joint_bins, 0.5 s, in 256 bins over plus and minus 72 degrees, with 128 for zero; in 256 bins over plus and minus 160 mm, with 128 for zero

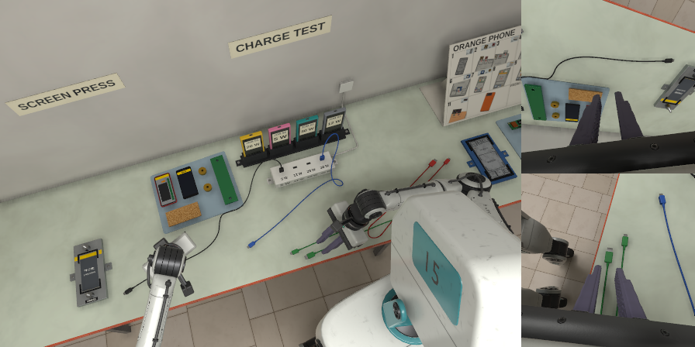R joints 48 37 -68 125 64 -77 171, 333 -12 56, 2 44 -90, 100 -5 0, 25. L joints 67 77 -58 116 69 -84 51, 490 403 190, 42 11 -90, -25 97 0, 25. Torso joints 391. Base. Camera 105 225 1215, 42 -13 -90, -44 -90 -7

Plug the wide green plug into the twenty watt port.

124 119 122 119 118 132 128 49 128 128 128 128 128 128 128 49 128 128 128 128
